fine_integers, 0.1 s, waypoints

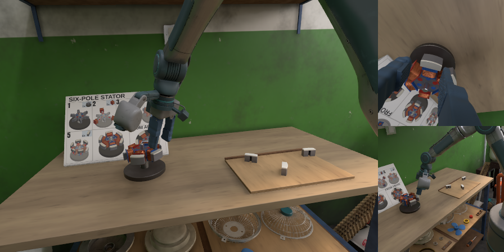R 573 284 126, 23 27 -93, -74 67 1, 50. Base. Camera -37 245 344, 96 -12 -27, -14 -99 -5
57330,28383,12632,-11369,25631,2176,5025,0,0,0

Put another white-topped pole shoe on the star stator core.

57945,20419,13951,-6496,27451,1397,5025,1,59,1
